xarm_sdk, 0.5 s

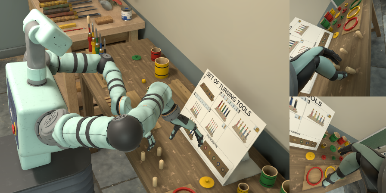R 463 -324 265, 0 0 -100, 78 -63 0, 81, tips 13 -10 103, 18 89 104, 3 90 105. L 399 -109 75, 0 0 -100, -74 67 0, 33, tips 13 -17 105, 20 -62 106, 6 -62 105. Base. Camera -58 -1162 1146, 33 74 -58, 91 -40 0
right.set_servo_cartesian([463.1, -324.2, 264.6, -179.8, -0.1, 51.0])
right.set_gripper_position(850)
right.move_thumb(12.6, -10.4, 103.3)
right.move_index(17.8, 89.0, 104.3)
right.move_middle(3.4, 89.6, 105.3)
left.set_servo_cartesian([399.1, -109.2, 75.0, 179.8, 0.0, -132.2])
left.set_gripper_position(344)
left.move_thumb(12.9, -16.6, 104.7)
left.move_index(19.9, -62.0, 105.6)
left.move_middle(5.7, -61.8, 105.4)
base.move(0.0, 0.0, 0.0)

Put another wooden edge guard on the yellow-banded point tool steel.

right.set_servo_cartesian([463.3, -324.0, 264.6, -179.8, -0.1, 51.0])
right.move_thumb(12.6, -10.3, 103.3)
left.set_servo_cartesian([398.3, -109.2, 34.9, 180.3, -0.3, -132.2])
left.move_thumb(13.0, -16.7, 104.7)
left.move_middle(5.7, -62.2, 105.4)
